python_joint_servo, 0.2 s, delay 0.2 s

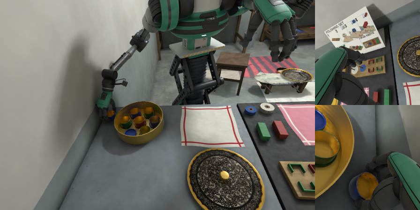R joints -48 15 52 112 42 -48 4, 149 -597 25, -1 -1 -100, 75 -66 0, 48, tips 15 14 124, 24 77 125, 6 77 125, -10 40 65, -21 39 58. L joints 87 7 -64 92 46 -105 68, 491 -73 385, 0 0 -100, -100 0 0, 96, tips 15 12 123, 21 -106 124, 4 -106 125, -13 -107 122, -28 -104 102. Torso joints 337. Base. Camera 838 -465 586, -75 15 -64, 29 95 -12
right.servo_j([-0.835, 0.260, 0.916, 1.946, 0.732, -0.839, 0.074])
right.gripper.move(0.048)
right.move_thumb(0.015, 0.014, 0.124)
right.move_index(0.024, 0.077, 0.125)
right.move_middle(0.006, 0.077, 0.125)
right.move_ring(-0.010, 0.040, 0.065)
right.move_little(-0.021, 0.039, 0.058)
left.servo_j([1.512, 0.125, -1.117, 1.598, 0.809, -1.838, 1.187])
left.gripper.move(0.096)
left.move_thumb(0.015, 0.012, 0.123)
left.move_index(0.021, -0.106, 0.124)
left.move_middle(0.004, -0.106, 0.125)
left.move_ring(-0.013, -0.107, 0.122)
left.move_little(-0.028, -0.104, 0.102)
torso.move(0.337)
base.move(0.000, 0.000, 0.000)

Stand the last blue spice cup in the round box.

right.servo_j([-0.854, 0.271, 0.948, 1.965, 0.777, -0.871, 0.076])
right.gripper.move(0.032)
right.move_thumb(0.016, 0.026, 0.123)
right.move_index(0.024, 0.070, 0.125)
right.move_middle(0.006, 0.071, 0.124)
right.move_ring(-0.010, 0.040, 0.060)
right.move_little(-0.020, 0.040, 0.055)
left.servo_j([1.512, 0.125, -1.117, 1.599, 0.809, -1.839, 1.189])
